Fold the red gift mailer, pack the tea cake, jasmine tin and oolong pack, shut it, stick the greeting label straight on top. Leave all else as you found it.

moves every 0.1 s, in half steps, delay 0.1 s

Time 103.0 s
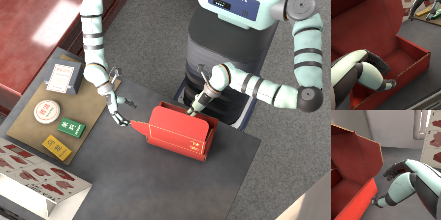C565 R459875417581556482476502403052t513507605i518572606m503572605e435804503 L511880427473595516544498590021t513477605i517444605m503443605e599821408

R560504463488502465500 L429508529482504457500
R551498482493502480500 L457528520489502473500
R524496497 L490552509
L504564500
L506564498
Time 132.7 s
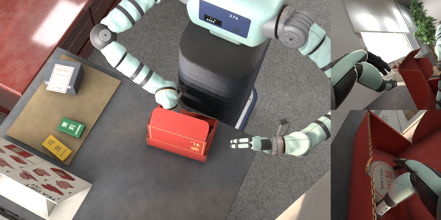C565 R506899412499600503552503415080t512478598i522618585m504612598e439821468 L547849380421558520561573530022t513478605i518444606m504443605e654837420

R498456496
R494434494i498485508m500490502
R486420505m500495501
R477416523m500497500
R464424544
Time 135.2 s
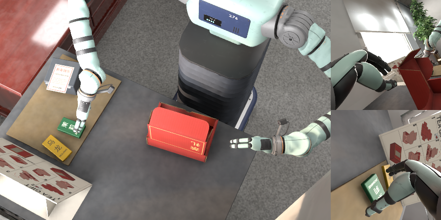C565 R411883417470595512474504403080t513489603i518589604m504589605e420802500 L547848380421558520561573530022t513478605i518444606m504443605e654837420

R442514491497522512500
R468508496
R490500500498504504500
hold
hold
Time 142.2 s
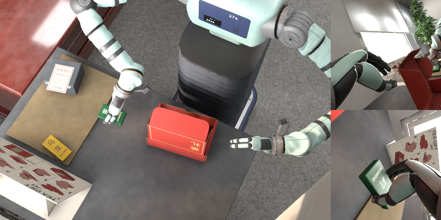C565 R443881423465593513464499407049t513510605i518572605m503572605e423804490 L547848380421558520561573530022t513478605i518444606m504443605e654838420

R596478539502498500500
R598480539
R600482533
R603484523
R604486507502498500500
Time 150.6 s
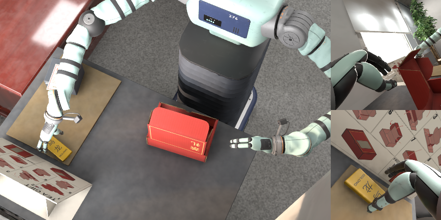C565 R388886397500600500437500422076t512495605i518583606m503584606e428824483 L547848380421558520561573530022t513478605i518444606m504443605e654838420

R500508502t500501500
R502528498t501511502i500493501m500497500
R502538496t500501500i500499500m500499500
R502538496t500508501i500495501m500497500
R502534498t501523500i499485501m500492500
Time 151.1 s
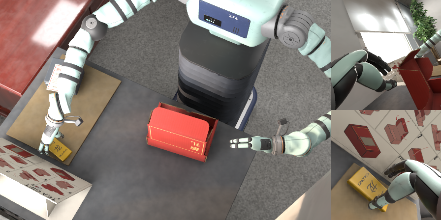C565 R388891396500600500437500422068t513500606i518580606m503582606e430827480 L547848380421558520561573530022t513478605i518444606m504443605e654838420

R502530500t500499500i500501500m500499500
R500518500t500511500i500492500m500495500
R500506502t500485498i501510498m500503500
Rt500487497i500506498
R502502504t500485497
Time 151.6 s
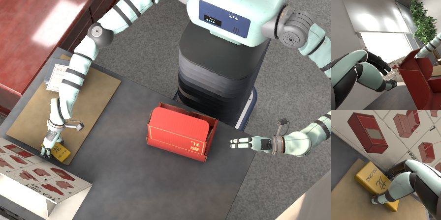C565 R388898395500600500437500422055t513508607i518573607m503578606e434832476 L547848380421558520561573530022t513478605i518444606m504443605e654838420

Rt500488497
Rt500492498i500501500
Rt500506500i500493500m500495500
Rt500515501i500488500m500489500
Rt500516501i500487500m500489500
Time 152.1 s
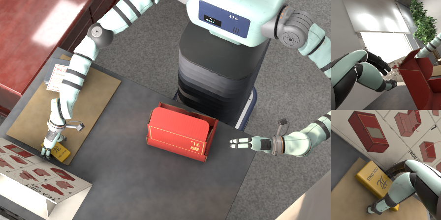C565 R388899395500600500437500423074t513493603i517580605m503580606e434832476 L547848380421558520561573530022t513478605i518444606m504443605e654838420

Rt500514500i500487500m500503499
Rt500513500i500498500
Rt500513500i500501500m500504499
Rt500507500i500494500m500495500
Rt501515498i500486499m500490500
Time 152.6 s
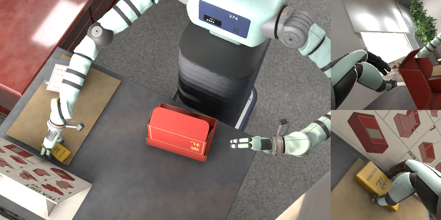C565 R388898395500600500437500423052t513510604i517571605m503580605e434832476 L547848380421558520561573530022t513478605i518444606m504443605e654838420

Rt501521496i500480497m500488499
Rt501522495
Rt502524494i499479496m500493499
hold
R512496507
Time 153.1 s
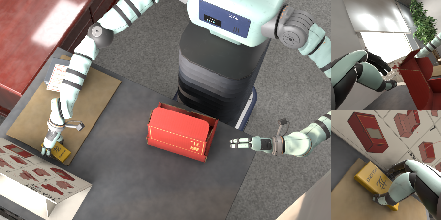C565 R388898395500600500437500423045t512512604i518569605m503571604e434832476 L547848380421558520561573530022t513478605i518444606m504443605e654838420

R531490516
R553484527e459466552
R570476538
R582472544
R588468548500498498500
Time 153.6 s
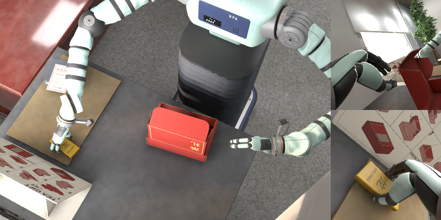C565 R399896399499600500437499423044t512512604i517569605m503570605e426826487 L547848380421558520561573530022t513478605i518444606m504443605e654838420

R592468551
R592468553502498498500
R589466554502498498500
R589466554502498498500
R592466553502496498500
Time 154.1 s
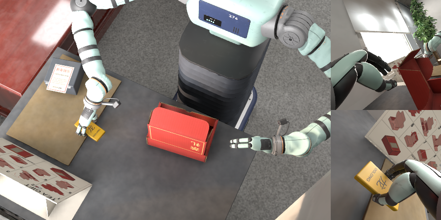C565 R423888413499600499438499422044t512512604i517569605m503570605e420819501 L547848380421558520561573530022t513478605i518444606m504443605e654838420

R592468551e495480512
R594470549e500486498
R598472545502498498500e503492488
R600474539e505496474
R602476535502496498500
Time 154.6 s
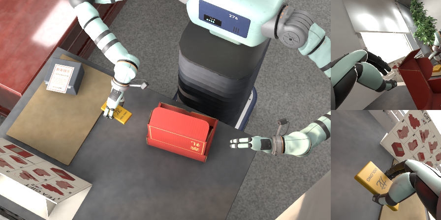C565 R448880426500600499440499420044t512512604i517569605m503570605e419815503 L547848380421558520561573530022t513478605i518444606m504443605e654838420

R603480527
R605482517500498500500
R608486505500498500500
R607490491502498500500
R603494475502496500500
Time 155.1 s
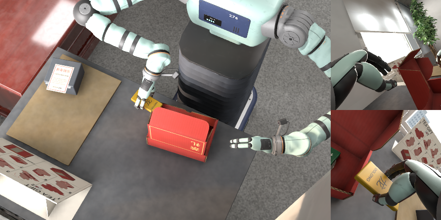C565 R476876432500600499441500419044t512512604i517569605m503570605e425817486 L547848380421558520561573530022t513478605i518444606m504443605e654838420

R596500459
R585504444
R569506435500498500500
R549508432
R533508436498498498500
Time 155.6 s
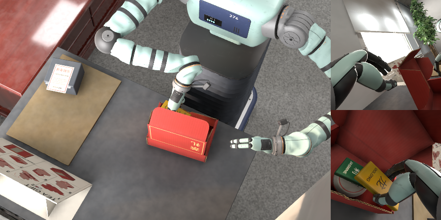C565 R501877419499600501443500418044t512512604i517569605m503570605e445820462 L547849380421558520561573530022t513478605i518444606m504443605e654838420

R518504455
R505500480
hold
R498496504498498500500
R498498504
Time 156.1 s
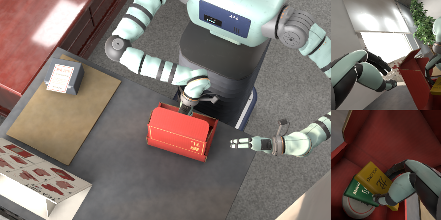C565 R506879409500600501444501417044t512512604i517569605m503570605e451823458 L547849380421558520561573530022t513478605i518444606m504443605e654838420

R498498502t503524495
hold
R498510502
R500534504
R500546504
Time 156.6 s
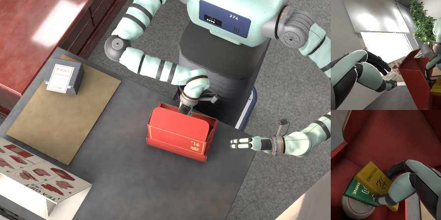C565 R506880409500600500444500417044t513512604i517569605m503570605e451824458 L547849380421558520561573530022t513478605i518444606m504443605e654838420

R500542502
R500530502
R498520502
R498512504
R500504504
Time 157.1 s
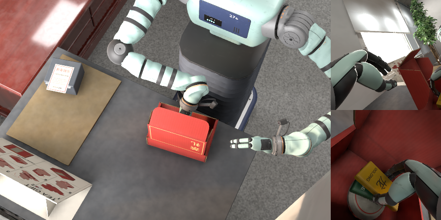C565 R506890409500600500444500417044t513512604i517569605m503570605e452831459 L547848380421558520561573530022t513478605i518444606m504443605e654838420

hold
hold
Rt503529492i500476495m500493499
R500496502t505541485i500469491m500489498e501542516
Rt505542483i500468490m500488498e504586534
R500498504t505544482i499466490m500486498e516604545
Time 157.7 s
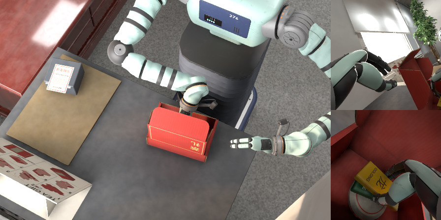C565 R506891409500600500444500417044t513512604i518568605m503570605e452835461 L547849380421558520561573530022t513478605i518444606m504443605e654838420

Ri498466489e528604547
Re540598550
Re550592549
R500498502i499468490m501487497e558580547
Rt502522495i500484497m501494499e548556534 L487490487t500506500i500494500m500495500
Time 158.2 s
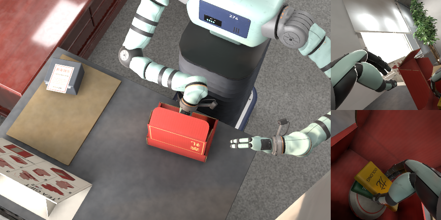C565 R506891409500600501444501417043t513512605i517568605m503569605e460861473 L547848380421558520561573530022t513478605i518444606m504443605e654838420

Rt500499500i501500500m501500500 L468478466t500511500i500489500m500489500
R498496502i501501500m500501500 L454472452500504500500t500513500i500487500m500488500
Rt500499500i500502500m500502500 L453472446500508500500m500491500
R496486504492494498500t500499500i500502500m499502500 L455474448500512498500
R492472508480484495500t500498500i500503500m500504500 L458474452498514498500
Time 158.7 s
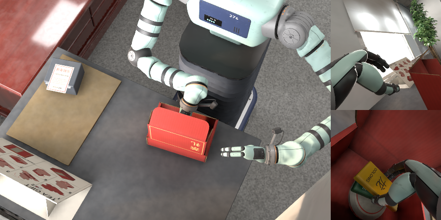C565 R506891409500600500444500417048t512509605i518570605m503570605e466868478 L539844370422557523562573528045t513489605i518432606m504432605e644837410

R488464509474478493500t500490499i500508500m500508500 L470478468498510500500
R488462509472478491500t500487499i500513500m500513500 L487488489
R488462509472478491500t500489500 L498494500500500500500
R488464509472476491500t500495500i500505500m500505500
R487466511472476491500i500499500m500499500
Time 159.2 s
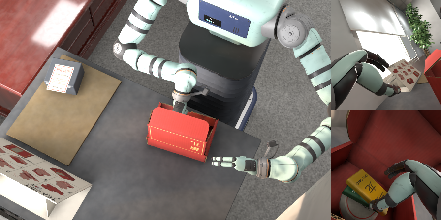C565 R503882410508597478459484410072t512498604i518582605m503583605e451864484 L533841362424558529564573523049t513491605i518430606m504430605e634835403

R485466511472478491500
R483466513472478491500
R485466515472476491500
R485468515472476491500e453468552
R483470517472478491500e459470556
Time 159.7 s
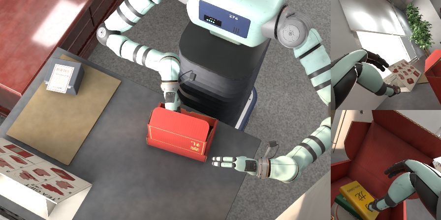C565 R500873412523588458477462410072t512497604i518581605m503582605e437856496 L533841362424558529564573523049t513491605i518430606m504430605e634835403

R483472521470478491500e467478560
R483474523471476489500
R481478525473476489500
R481482527472478491500
R476486533472480491500
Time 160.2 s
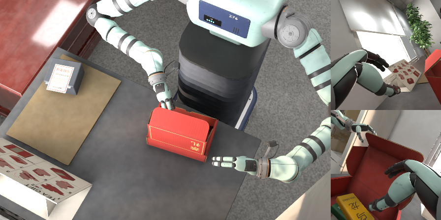C565 R496865417541572443492441420072t512497604i518581605m503582605e428850513 L533841362424558529564573523049t513491605i518430606m504430605e634835403

R472490537474480491500
R458492546482486493500
R437490557492494498500
R421480554
R410472540
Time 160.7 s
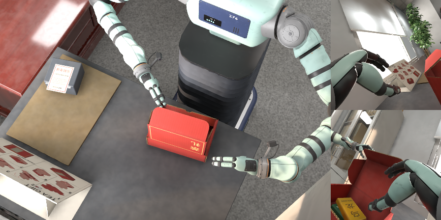C565 R486862428552559438500428431072t512497604i518581605m503582605e429850536 L533841362424558529564573523049t513491605i518430606m504430605e634835403

R405466525
R403462513 L500498502
R406460505
R410462502
R418470500e494478504
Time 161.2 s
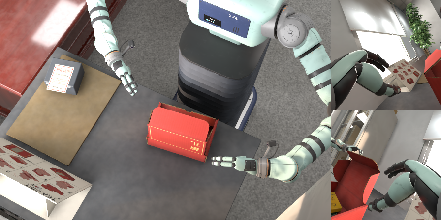C565 R461854435553559439500428431072t512497604i518581605m503582605e426837548 L533841363424558529564573523049t513491605i518430606m504430605e634835403

R430480501e496488498
R452488502e498494498
R480492501
R498496502
hold
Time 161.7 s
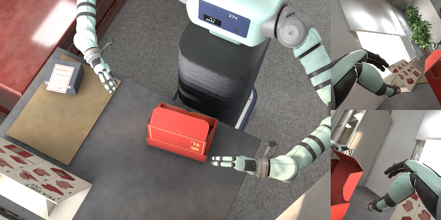C565 R445849435553558438500427431072t512497604i518581605m503582605e425833549 L532841363424558529564573523049t513491605i518430606m504430605e634835403

hold
hold
hold
R504498500 L502496500
hold
R502496502
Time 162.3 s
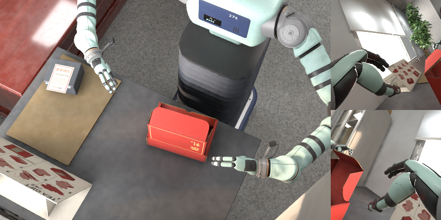C565 R446849434553558438499427431072t512497604i518581605m503582605e425833549 L533840362424558529564573523049t513491605i518430606m504430605e634835403

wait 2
B500499501
B500496510
L502498502 B498490524
B497484540
L498494506 B497478553
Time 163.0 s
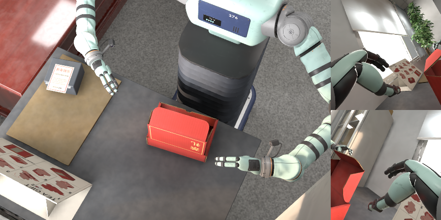C565 R447849432555558440502428431072t512497604i518581605m503582605e422833546 L537841362423558526563573526049t513491605i518430606m504430605e636835407

B496474562
B496472567
B496472568
B496473565
B496476558
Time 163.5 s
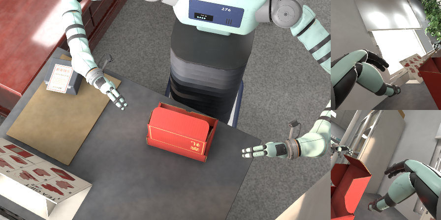C565 R455849417567558454518427434072t512497604i518581605m503582605e405833522 L558840371419558508556573540049t513491605i518430606m504430605e645835436

B497481546
B498487532
B499493516
hold
hold
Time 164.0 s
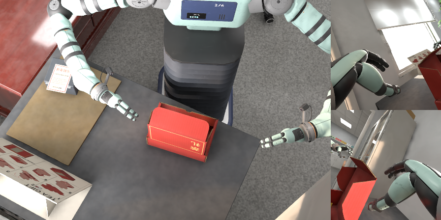C565 R462849409573558465527427437072t512497604i518581605m503582605e397833505 L571840378419558495549573548049t513491605i518430606m504430605e647835456

hold
hold
hold
hold
hold
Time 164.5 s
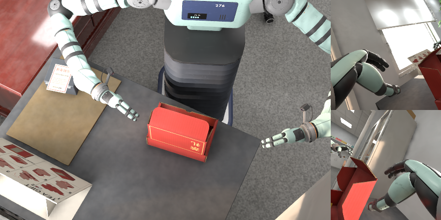C565 R462849409573558465527427437072t512497604i518581605m503582605e397833505 L571841378419558495549573548049t513491605i518430606m504430605e647835456

hold
R502496502
R506490502500498500500
R514480501500496498500e495472482
R518470499500496498500e491446474
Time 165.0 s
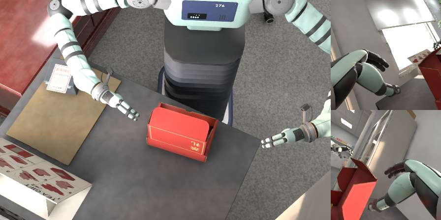C565 R463848409574558466528427437072t512497604i518581605m503582605e397832504 L571841378419558495549573548049t513491605i518430606m504430605e647835456

R516464497502498498500e491432472
R508464496504500500500e493426478
R498468496504504500500e497430484
R492474496504508500500e500450490
Re500472496
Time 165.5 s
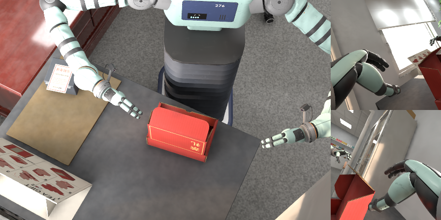C565 R465840407574558467527429435072t512497604i518581605m503582605e395814499 L571841378419558495549573548049t513491605i518430606m504430605e647835456

R498494502
hold
hold
Rt500503501i500499500 L458506508500506500500
Rt500508501i500494500m500494500 L413514514502512500500
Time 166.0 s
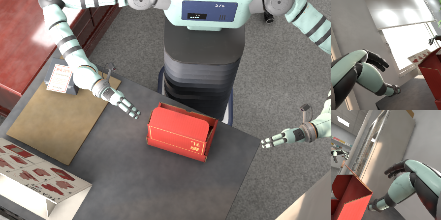C565 R465839407574559466526430434072t512497604i518581605m503582605e395811499 L570841378419558496549573547049t513491605i518430606m504430605e647835456

Rt500511500i500489500m500489500 L395516517502518498500
R502500500t500502500i499500500m501500500 L395516517502520498500
R520518495t501511500i500494501m500497500 L399516517504522498500
R539536490500500502500t500500499i500499500m500498500 L401514517504520498500
R545540488t500503500i500498500 L405514517502516498500
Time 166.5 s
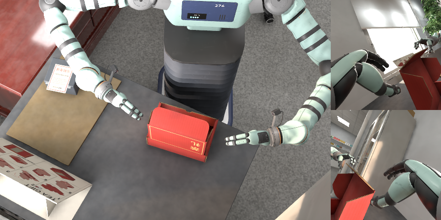C565 R468842406574559466526430434055t513507605i518574606m504576606e395813497 L542846383420559513558571540049t513491605i518430606m504430605e635839445

R545536490498500502500i500499499m500495499 L415514518500512500500
R544526496496500502500t500501500i500498500m500496500 L439512523498506502500
R540514500494500502500 L463510526494502502500
R528506509492498502500t501514499i500492500m500495500 L485506523492502504500
R515502517488496501500t502529494i500483498m500490498 L501502520490504507500
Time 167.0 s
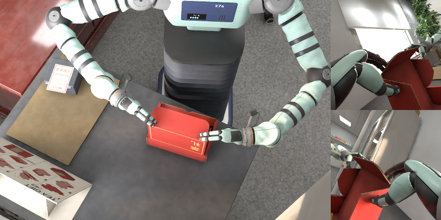C565 R479851403573559465527428436049t513509605i518571606m503570605e398828491 L524850388421559518561572533049t513491605i518430606m504430605e623842438

R511504527482494503500t500499500i500500499m500501500 L511504525486506509500
R512508533478494503500t500490500 L513506531479506511500
R512512535474492505500t499480502i500506500m500506501 L512510535477508513500
R512512537472488505500t499486500i500504500 L514512537475510515500
R514516539468486506500t500496500 L514516539469514516500
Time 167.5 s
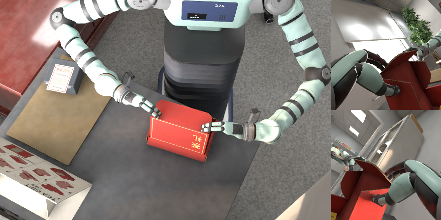C565 R481853411573553458533418454049t513509605i518570605m503571606e399836496 L526853395416553513555582516049t513492605i518430606m504430605e625849443

R514522541461482510500t500501500 L514520541465518516500t500499500
R514526541459478512500t501508500i500496500m500498499 L514526541461522516500
R514530541459478514500t501509500i500494500m500497499 L514530539459522516500i500501500
R514534539459476516500 L514534537457524514500
R512536535459476518500t500506500i500494500m500496500 L512536537455524510500
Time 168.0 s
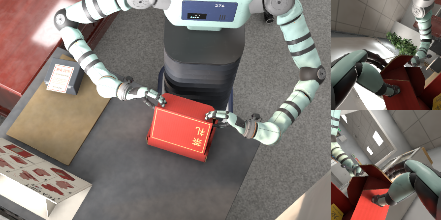C565 R485860421576544453547412493047t513511604i518570605m503571605e401843500 L530860405411544510541588477049t513491605i518430606m504430605e623858449

R511538531461476522500i500494500m500496500 L510538533456524506500
R509538526465478522500t499504500m500496500 L511536527460522504500
R505524516479486515500i500494500m501496500 L505522516476514503500
Rt499504500m501495500
Rt500502500
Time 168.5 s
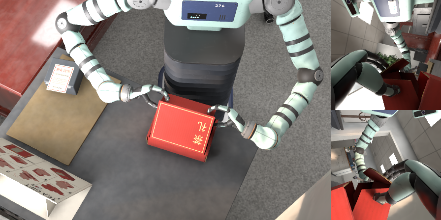C565 R487868427578542453558423527040t513515605i518566605m503568605e402845497 L532868412410542511529577444049t513491605i518430606m504430605e621858448

Rt500501500i500497500m500497500
Rt500499500i500499500
Rm500498500 L504494502502498500500t500503500i500497500m500497500
R498498500t500498500 L516478509518486499500t500510499i500491500m500491500
R494498502i500500499m500498500 L525458515534472496500t500512500i500489500m500489500e547518554
L525448521542466496500t500509500m500492500e555516565
